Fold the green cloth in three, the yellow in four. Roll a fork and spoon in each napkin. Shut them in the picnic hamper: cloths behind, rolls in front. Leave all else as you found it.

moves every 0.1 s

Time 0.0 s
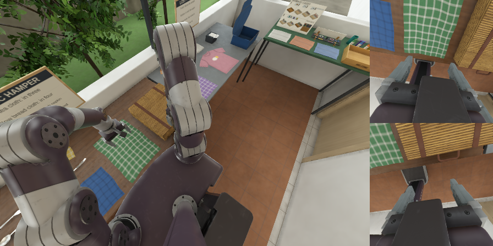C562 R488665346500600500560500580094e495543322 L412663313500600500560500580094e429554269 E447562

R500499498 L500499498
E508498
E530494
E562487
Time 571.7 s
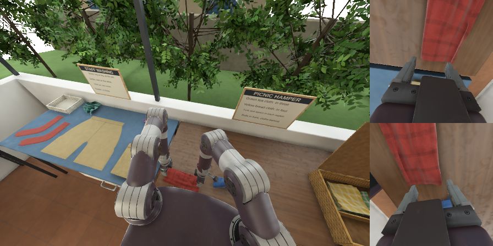C548 R527727320500600500529500596076e529601315 L468729338501600500471500404076e469602349 E515548

R499506501 L501505498
R499512502 L501511498
R499516501 L501515498
R500516500 L501516499
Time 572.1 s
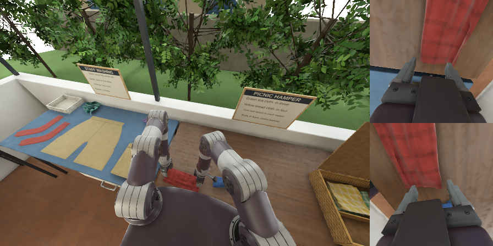C548 R527731321500600500529500596076e529605316 L468733338501600499471500404076e469606350 E515548

R501515498 L501515499
R501513498 L500513499
R501510499 L500509499
R500506499 L501505499
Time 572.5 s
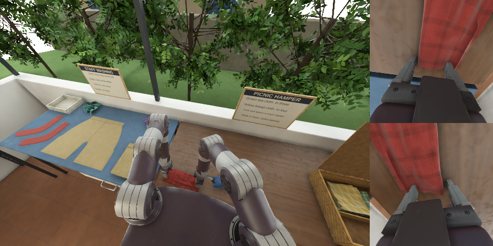C548 R527737321500600500529500596076e529611316 L468739338501600500471500404076e469612350 E515548

R500503499 L501502499
hold
R501500499
hold
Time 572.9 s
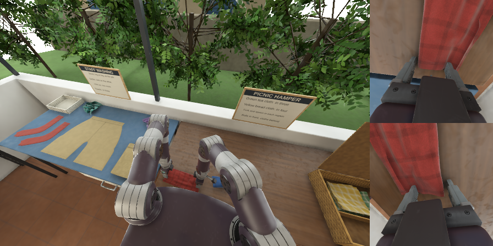C548 R527738321500600500528500596076e529612317 L468739338501600499471500404076e469613350 E515548

R501500499501500500492 L500500499501500500493
hold
hold
L501500500500500500497
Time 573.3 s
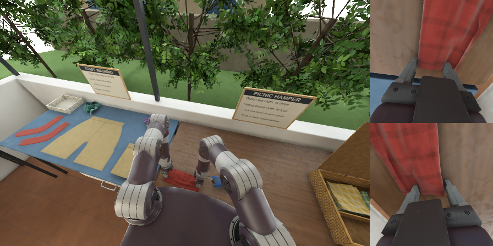C548 R527738321500600500528500596068e529612317 L468739338501600500471500404069e469613350 E515548

hold
hold
hold
R500500499500500500492 L500500499501500500493
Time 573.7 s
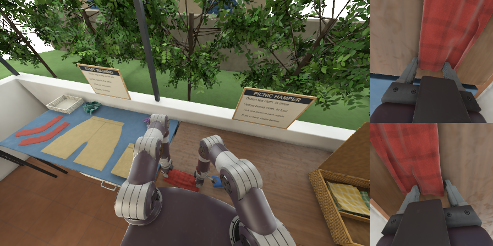C548 R527738321500600500528500596068e529612316 L468739338501600499471499404066e469613350 E515548

hold
hold
hold
R500500499501500500490 L501500500500500500491
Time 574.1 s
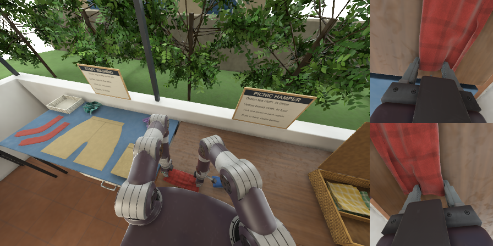C548 R527738321500600500528500596060e528612316 L468739338501600499471500404059e469613350 E515548

R501500499501500500490
R501500500
R501500500500500500500 L500500499
R500500499
